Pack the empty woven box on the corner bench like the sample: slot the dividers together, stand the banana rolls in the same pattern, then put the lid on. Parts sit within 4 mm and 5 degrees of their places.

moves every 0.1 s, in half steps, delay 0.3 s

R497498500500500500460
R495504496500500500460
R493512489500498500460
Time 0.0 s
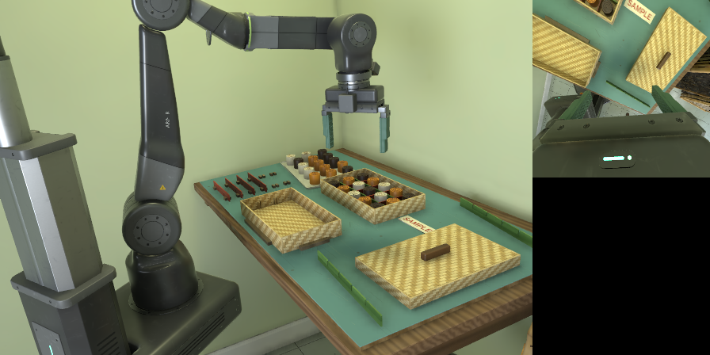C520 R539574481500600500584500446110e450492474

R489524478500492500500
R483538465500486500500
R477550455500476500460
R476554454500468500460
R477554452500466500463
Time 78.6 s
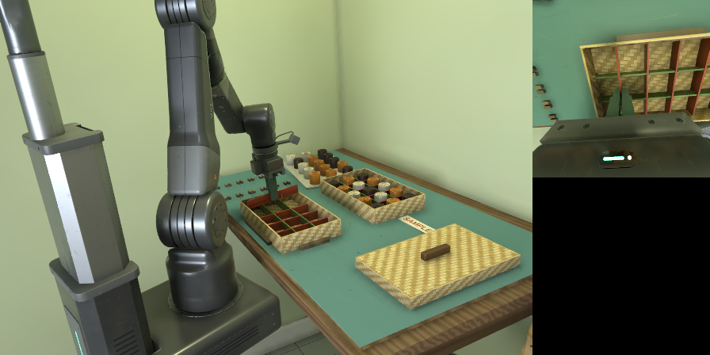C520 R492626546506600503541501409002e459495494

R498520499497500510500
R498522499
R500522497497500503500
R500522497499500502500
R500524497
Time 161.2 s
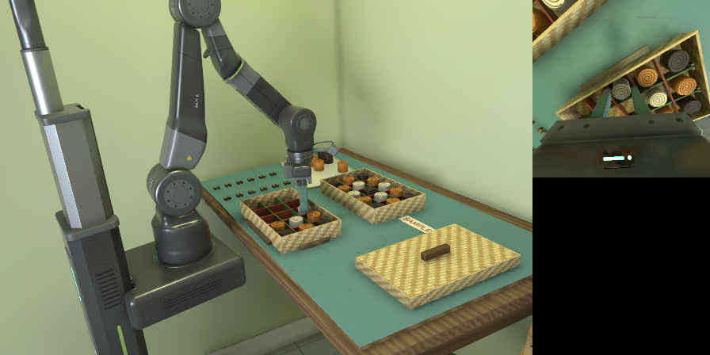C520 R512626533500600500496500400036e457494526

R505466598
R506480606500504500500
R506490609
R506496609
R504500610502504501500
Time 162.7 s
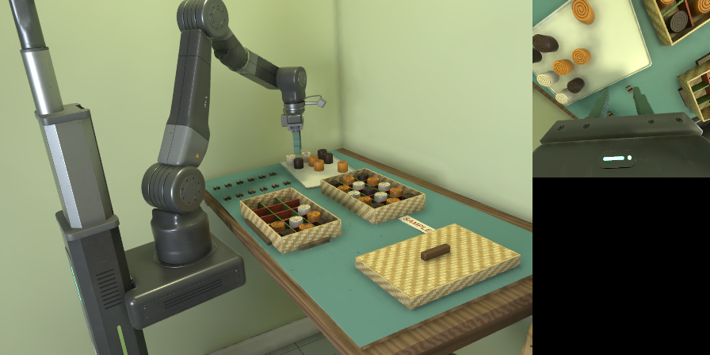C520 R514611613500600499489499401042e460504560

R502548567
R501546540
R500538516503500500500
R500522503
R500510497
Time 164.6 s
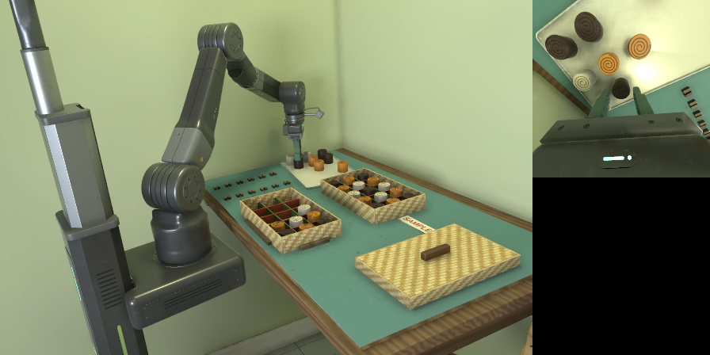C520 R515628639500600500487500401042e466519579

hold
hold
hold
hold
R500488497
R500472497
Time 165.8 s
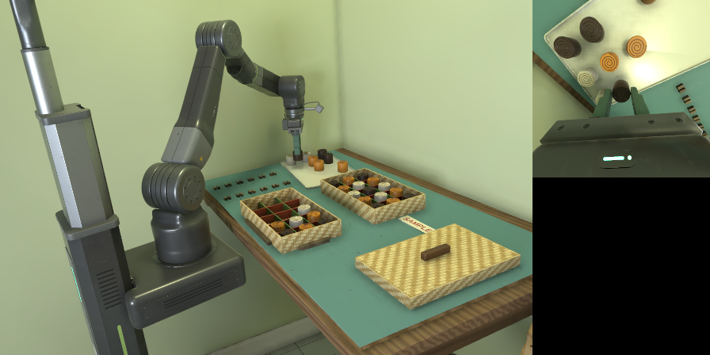C520 R515618637500600500487500401034e463513573

R485480393
R483488392
R483494392
R481498391
R480498392
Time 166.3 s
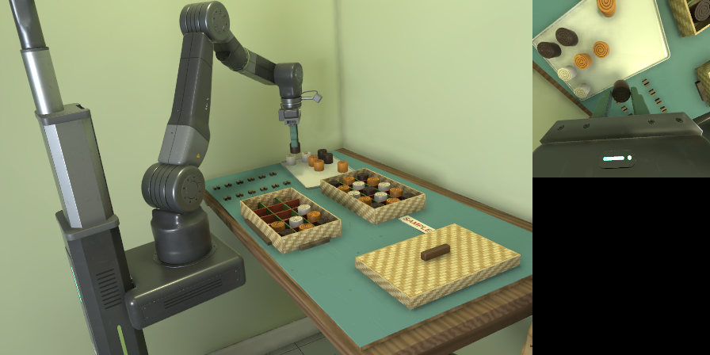C520 R512609614500600500487500401034e457501554

R482498394
R483498392
R483498392
R482498394
R482500394
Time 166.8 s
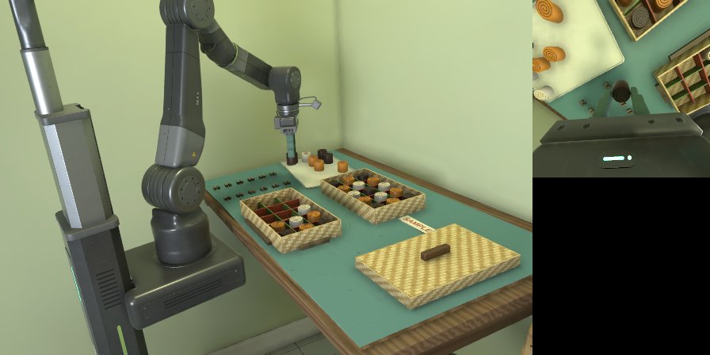C520 R508608587500600500487500401034e451495539

R482500394
R482502394
R483506392
R485512396
R486522408
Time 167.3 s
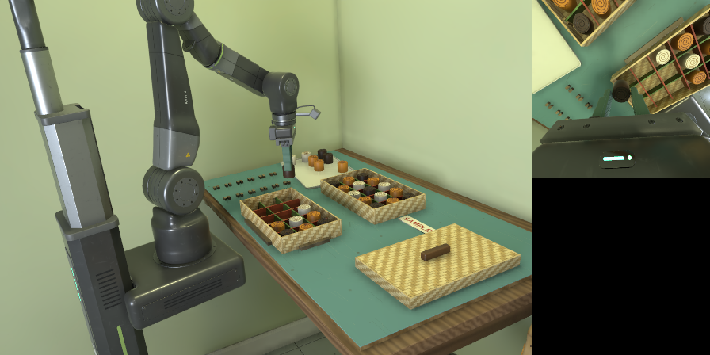C520 R504608554500600501487501401034e439490521

R487530422
R493532450
R498532477
R501522493
R501510498
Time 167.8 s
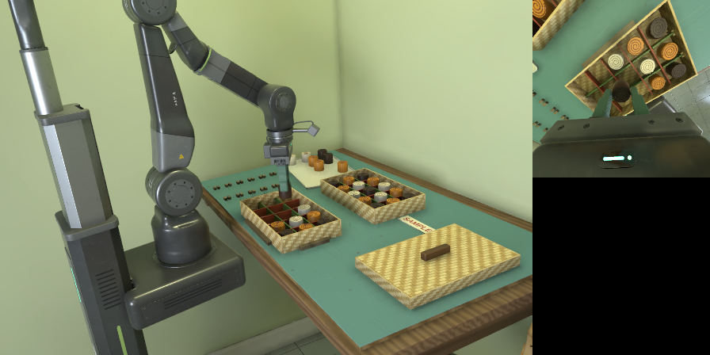C520 R500614529500600501487501401034e437490517

R500504500
hold
hold
hold
hold
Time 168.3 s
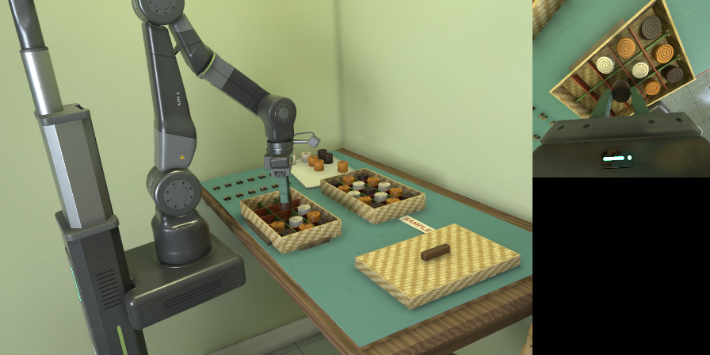C520 R500618527500600500487500401034e440490518

hold
R500500503
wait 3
R500510500
R500522500
R500534500
R498542499
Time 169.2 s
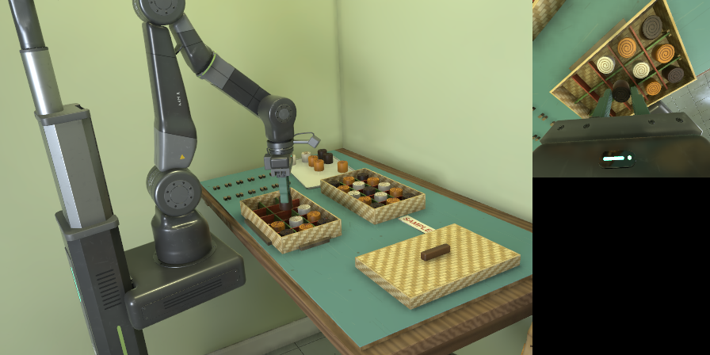C520 R500619527500600500487500401034e441490519

R500536500
R500524500
R497514500
R497506500500500500503
R500502500
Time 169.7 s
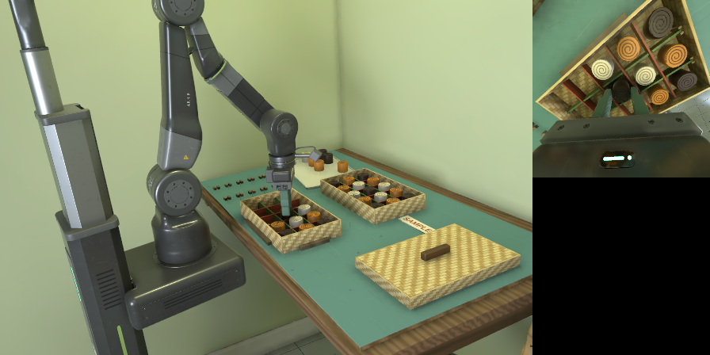C520 R500629527500600500487500401034e451492523

hold
hold
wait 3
R500488500
R499474502
R501454506
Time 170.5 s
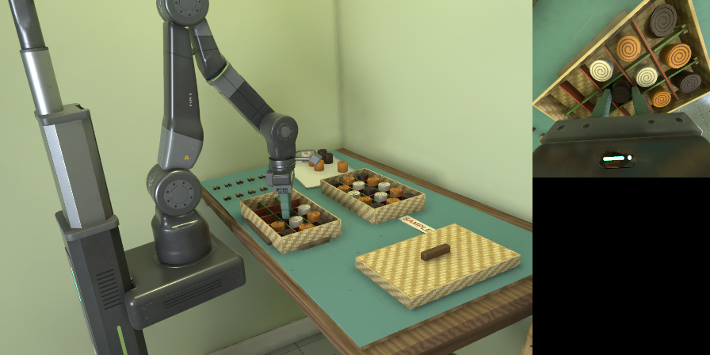C520 R500630527500600500487500401037e452492523

R503438515500500500506
R508436543
R514448571
R520464592
R521478603
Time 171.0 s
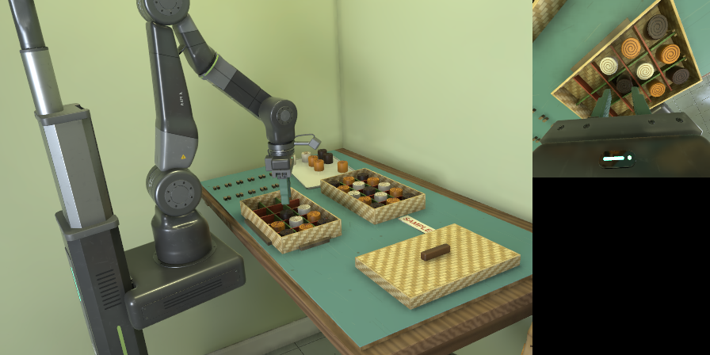C520 R501618530500600500487500401037e442490519

R523490607
R523496607
R523500607
R523502607
R523502607503496500500
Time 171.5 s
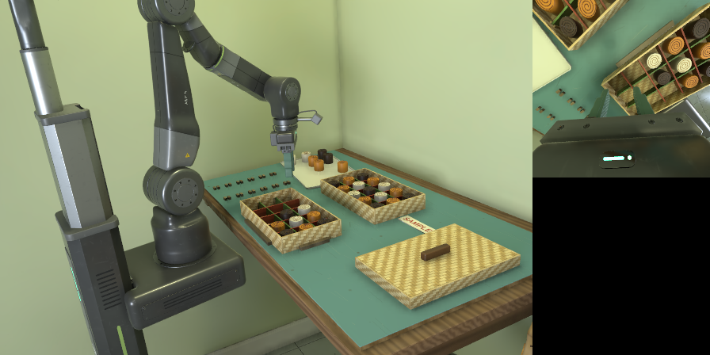C520 R506611560500600499487499401043e445491527

R523500607503490500500
R523500607501486498500
R523500607500484500500
R521500606502484501500
R522500604503484500500
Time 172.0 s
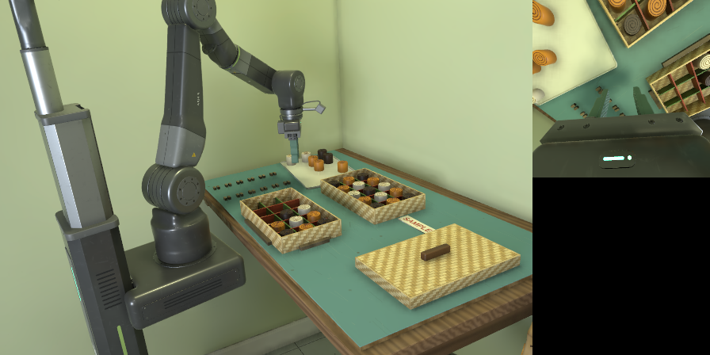C520 R512611590500600499493500400043e455497544

R522500604501484498500
R521500606500484500500
R521502606502484501500
R521506603503484500500
R521512600501484498500
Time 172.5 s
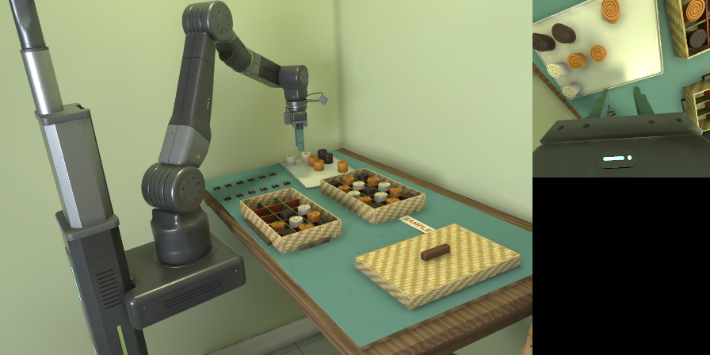C520 R518611621500600499509499400043e462507563

R520522598501484498500
R518538585503486500500
R513550566503490500500
R508548538
R504536514500498500500
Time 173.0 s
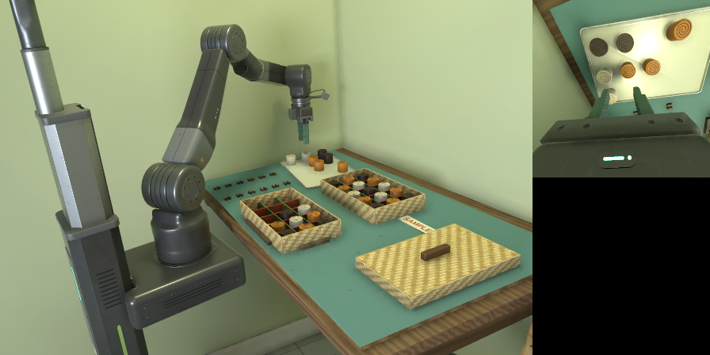C520 R523617649500600500524500403043e468523583

R502520501
R500510500
hold
R500500497
hold
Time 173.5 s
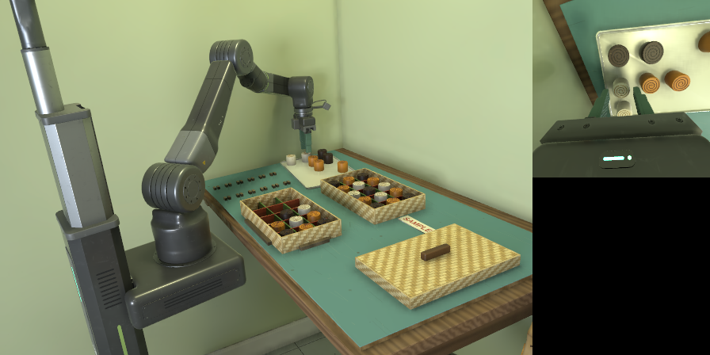C520 R524626655500600499526499403043e471530588

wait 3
R498496496
hold
R498496496
hold
hold
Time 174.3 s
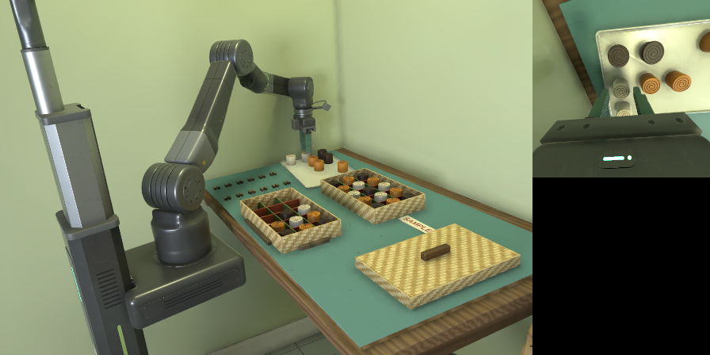C520 R524626654500600500526500403043e471530588

hold
R500508497
R498518499500500500491
R498518499
R497510497
hold
R500500497
